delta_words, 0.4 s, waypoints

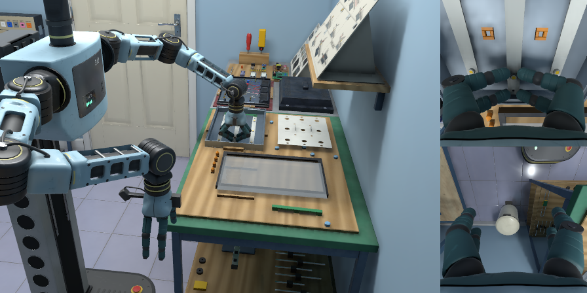R -133 663 774, 0 100 0, 11 0 99, 112, tips 19 -66 131, 19 66 131, -19 66 131, -19 -66 131. L 72 751 1448, 0 100 0, 99 0 -13, 8, tips 19 12 108, 19 -12 108, -19 -12 108, -19 12 108. Base. Camera 777, 1 47 88, 100 -2 0

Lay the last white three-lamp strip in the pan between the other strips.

R right 0 L down 6 near 2 close 8t500496497i500509494m500508494r500492494 B500500500
